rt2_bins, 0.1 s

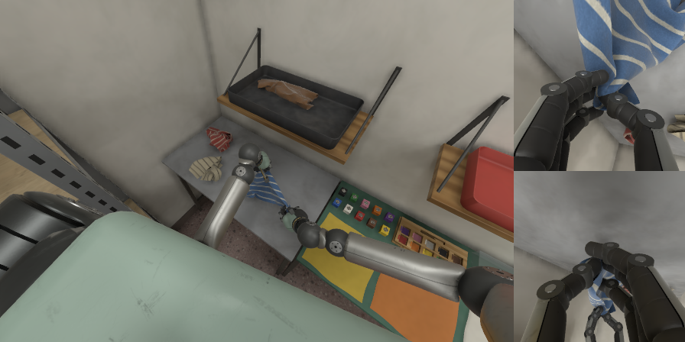R 465 31 81, 54 36 -76, -75 61 -24, 0, tips 0 -6 146, 23 -6 143, 0 9 149, -23 -5 144. L 604 203 145, 48 -3 -88, -58 74 -34, 0, tips 0 7 145, 23 1 145, 0 -10 148, -23 0 145. Base. Head 23 54. Camera 121 28 829, 53 23 -81, 39 -92 0

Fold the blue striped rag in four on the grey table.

0 129 127 124 128 128 128 255 128 128 128 128 128 128 128 128 128 128 128 128 133 126 121 128 129 129 255 128 128 128 128 128 128 128 128 128 128 128 128 128 128 128 128 128
